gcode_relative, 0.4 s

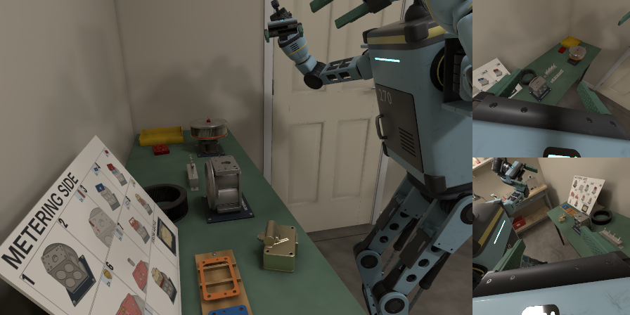R 414 -239 1308, 0 94 -34, 99 -5 -12, 110. L 362 223 1337, 75 -49 -45, -62 -75 -23, 110. Base. Camera 527 949 1276, 6 -94 -35, -100 -5 -3

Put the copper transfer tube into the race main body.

T1 G91 G1 X0.0 Y0.0 Z0.0 A-0.1 B0.2 C0.0 S110.0
T2 G91 G1 X20.9 Y-4.7 Z-17.1 A1.8 B5.2 C-0.1 S110.0
